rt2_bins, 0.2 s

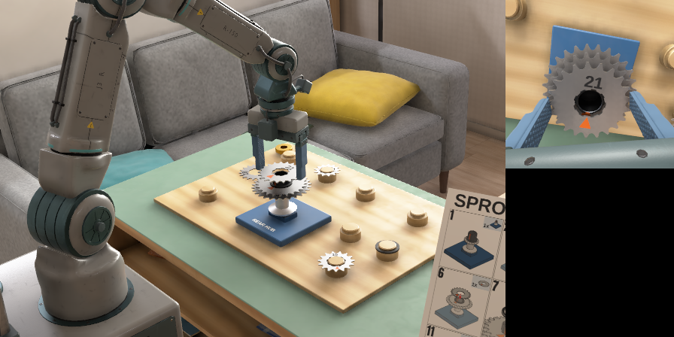R 500 -19 137, 0 0 -100, 27 -96 0, 85. Base. Camera -430 -1121 850, 55 71 -44, 77 -64 -6

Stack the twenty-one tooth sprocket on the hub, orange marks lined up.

0 128 128 126 128 128 128 81 128 128 128
